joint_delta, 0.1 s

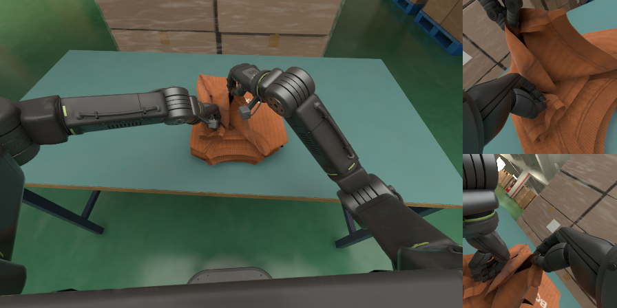R joints 39 21 -34 117 23 -68 22, 568 -32 207, 44 24 -87, 76 41 50, 0, tips 13 38 102, 17 47 105, 4 46 105, -11 40 102, -23 43 92. L joints 84 33 -101 101 49 -47 65, 554 24 81, 1 -15 -99, -92 39 -7, 0, tips 14 -37 102, 17 -49 105, 3 -47 105, -11 -45 102, -23 -46 92. Torso joints 691. Base. Head -3 55. Camera 126 -4 550, 57 -3 -82, -5 -100 0

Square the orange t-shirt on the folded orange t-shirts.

Rt504530481i499480490m501491496r500500500l500500500 L500501500503499499501509t499510503i500500500m501497501r500495500l500495500 E500499
